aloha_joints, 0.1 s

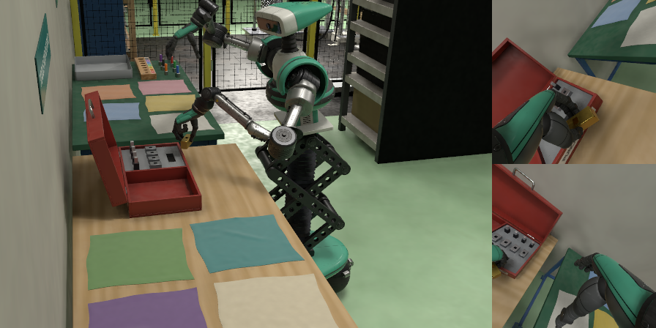R joints 111 29 -62 102 -108 109 -115, 480 -50 375, 0 0 -100, 100 0 0, 96, tips 15 -12 123, 21 106 124, 4 106 125, -13 107 122, -28 104 102. L joints 43 51 -31 121 52 -80 23, 497 172 107, 0 -1 -100, -92 40 0, 20, tips 15 -29 124, 24 -64 125, 6 -64 125, -10 -42 56, -22 -42 51. Torso joints 229. Base. Camera 697 2283 951, -19 -89 -41, -98 19 2
[0.751, 0.885, -0.540, 2.116, 0.915, -1.394, 0.402, 0.21, 0.015, -0.029, 0.124, 0.024, -0.064, 0.125, 0.006, -0.064, 0.125, -0.010, -0.042, 0.056, -0.022, -0.042, 0.051, 1.935, 0.499, -1.080, 1.788, -1.892, 1.904, -2.000, 1.00, 0.015, -0.012, 0.123, 0.021, 0.106, 0.124, 0.004, 0.106, 0.125, -0.013, 0.107, 0.122, -0.028, 0.104, 0.102, 0.229, 0.000, 0.000, 0.000]

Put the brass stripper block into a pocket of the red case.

[0.796, 0.845, -0.558, 2.056, 0.822, -1.447, 0.512, 0.05, 0.018, -0.058, 0.113, 0.022, -0.050, 0.120, 0.005, -0.048, 0.118, -0.011, -0.042, 0.056, -0.021, -0.041, 0.051, 1.935, 0.500, -1.080, 1.789, -1.891, 1.905, -1.999, 1.00, 0.015, -0.012, 0.123, 0.021, 0.106, 0.124, 0.004, 0.106, 0.125, -0.013, 0.107, 0.122, -0.028, 0.104, 0.102, 0.229, 0.000, 0.000, 0.000]
